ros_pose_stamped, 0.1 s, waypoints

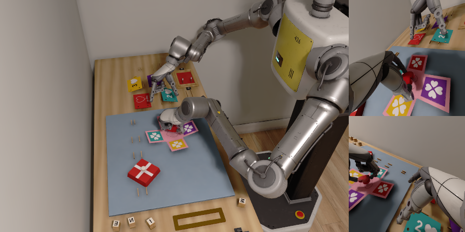R 575 -164 74, -6 37 -93, 99 14 0, 73, tips 9 -10 133, 17 112 134, 7 47 80, -11 43 71. L 568 8 38, -8 -13 -99, -79 61 -2, 22, tips 15 -22 122, 17 -73 124, 7 -48 71, -11 -45 63. Base. Camera 720 895 942, -13 -72 -68, -98 18 0
right_pose: {position: {x: 0.5747, y: -0.1636, z: 0.0745}, orientation: {x: -0.643, y: -0.742, z: -0.124, w: 0.144}}
right_gripper: {position: 0.0732}
right_thumb: {thumb_x: 0.0088, thumb_y: -0.0100, thumb_z: 0.1331}
right_index: {index_x: 0.0167, index_y: 0.1120, index_z: 0.1344}
right_middle: {middle_x: 0.0065, middle_y: 0.0469, middle_z: 0.0802}
right_ring: {ring_x: -0.0106, ring_y: 0.0434, ring_z: 0.0714}
left_pose: {position: {x: 0.5678, y: 0.0078, z: 0.0375}, orientation: {x: 0.442, y: -0.894, z: 0.041, w: 0.065}}
left_gripper: {position: 0.0220}
left_thumb: {thumb_x: 0.0151, thumb_y: -0.0224, thumb_z: 0.1219}
left_index: {index_x: 0.0174, index_y: -0.0734, index_z: 0.1237}
left_middle: {middle_x: 0.0068, middle_y: -0.0477, middle_z: 0.0713}
left_ring: {ring_x: -0.0107, ring_y: -0.0452, ring_z: 0.0631}
base: {forward: 0.0000, left: 0.0000, turn_left: 0.000}

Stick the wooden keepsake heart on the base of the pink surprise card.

right_pose: {position: {x: 0.5749, y: -0.1639, z: 0.0743}, orientation: {x: -0.642, y: -0.744, z: -0.124, w: 0.141}}
right_gripper: {position: 0.0731}
right_thumb: {thumb_x: 0.0085, thumb_y: -0.0097, thumb_z: 0.1325}
right_middle: {middle_x: 0.0064, middle_y: 0.0467, middle_z: 0.0800}
right_ring: {ring_x: -0.0106, ring_y: 0.0428, ring_z: 0.0702}
left_pose: {position: {x: 0.5680, y: 0.0087, z: 0.0330}, orientation: {x: 0.441, y: -0.894, z: 0.040, w: 0.066}}
left_gripper: {position: 0.0074}
left_thumb: {thumb_x: 0.0161, thumb_y: -0.0272, thumb_z: 0.1213}
left_index: {index_x: 0.0184, index_y: -0.0686, index_z: 0.1223}
left_middle: {middle_x: 0.0068, middle_y: -0.0477, middle_z: 0.0730}
left_ring: {ring_x: -0.0107, ring_y: -0.0446, ring_z: 0.0638}
base: {forward: -0.0004, left: 0.0000, turn_left: 0.000}
